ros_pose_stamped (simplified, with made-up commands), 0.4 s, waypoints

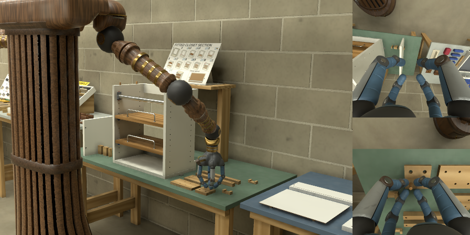R 453 -590 41, 0 0 -100, 79 62 0, 26, tips 0 -23 179, 23 0 179, 0 23 179, -23 0 179. L 423 551 619, 20 0 -98, -69 71 -14, 50, tips 0 35 178, 35 0 179, 0 -35 178, -35 0 178. Base. Camera -1279 -1633 726, 79 58 -16, 59 -80 2
right_pose: {position: {x: 0.4527, y: -0.5900, z: 0.0411}, orientation: {x: 0.438, y: 0.899, z: 0.002, w: 0.001}}
right_gripper: {position: 0.0261}
right_thumb: {thumb_x: 0.0000, thumb_y: -0.0226, thumb_z: 0.1787}
right_index: {index_x: 0.0229, index_y: -0.0003, index_z: 0.1791}
right_middle: {middle_x: -0.0001, middle_y: 0.0231, middle_z: 0.1790}
right_ring: {ring_x: -0.0228, ring_y: 0.0002, ring_z: 0.1788}
left_pose: {position: {x: 0.4225, y: 0.5507, z: 0.6187}, orientation: {x: -0.380, y: 0.919, z: -0.038, w: 0.094}}
left_gripper: {position: 0.0502}
left_thumb: {thumb_x: 0.0000, thumb_y: 0.0348, thumb_z: 0.1784}
left_index: {index_x: 0.0349, index_y: -0.0004, index_z: 0.1785}
left_middle: {middle_x: -0.0001, middle_y: -0.0350, middle_z: 0.1784}
left_ring: {ring_x: -0.0345, ring_y: -0.0002, ring_z: 0.1784}
base: {forward: 0.0000, left: 0.0000, turn_left: 0.000}

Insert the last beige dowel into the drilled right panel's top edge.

right_pose: {position: {x: 0.4530, y: -0.5901, z: 0.0409}, orientation: {x: 0.438, y: 0.899, z: 0.001, w: 0.001}}
right_gripper: {position: 0.0099}
right_thumb: {thumb_x: 0.0000, thumb_y: -0.0139, thumb_z: 0.1788}
right_index: {index_x: 0.0133, index_y: -0.0003, index_z: 0.1785}
right_middle: {middle_x: -0.0001, middle_y: 0.0141, middle_z: 0.1783}
right_ring: {ring_x: -0.0148, ring_y: 0.0002, ring_z: 0.1781}
left_pose: {position: {x: 0.4229, y: 0.5506, z: 0.6186}, orientation: {x: -0.380, y: 0.919, z: -0.038, w: 0.094}}
left_gripper: {position: 0.0503}
left_thumb: {thumb_x: 0.0000, thumb_y: 0.0347, thumb_z: 0.1784}
left_index: {index_x: 0.0352, index_y: -0.0003, index_z: 0.1787}
left_middle: {middle_x: -0.0002, middle_y: -0.0351, middle_z: 0.1783}
left_ring: {ring_x: -0.0341, ring_y: 0.0005, ring_z: 0.1784}
base: {forward: 0.0000, left: -0.0001, turn_left: 0.000}
